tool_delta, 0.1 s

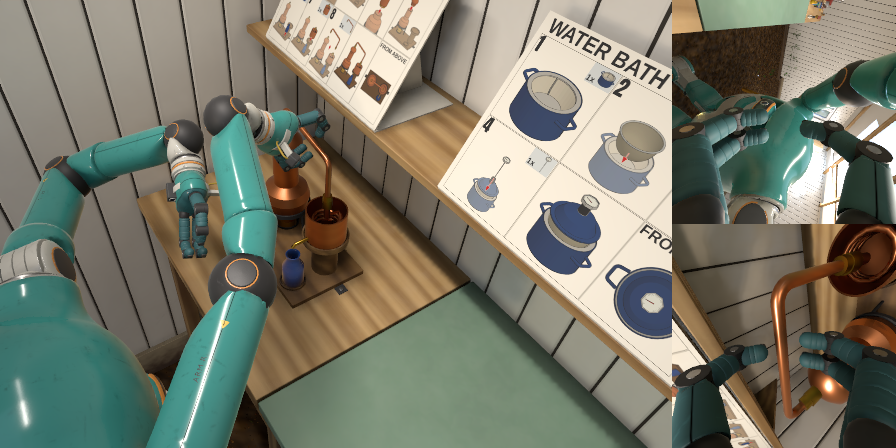R -11 646 871, 62 58 52, -58 79 -20, 31, tips 0 -25 129, 12 23 131, -12 23 131. L -199 688 614, 24 31 -92, 31 -92 -22, 30, tips 0 24 129, 12 -23 130, -12 -23 130. Base. Camera 966, 3 71 71, 100 -5 0

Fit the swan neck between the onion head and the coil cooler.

R500500483500500500526t500487507i500515508m500515508 L500500500500500500499t500499500i500500500m500500500 B500500500
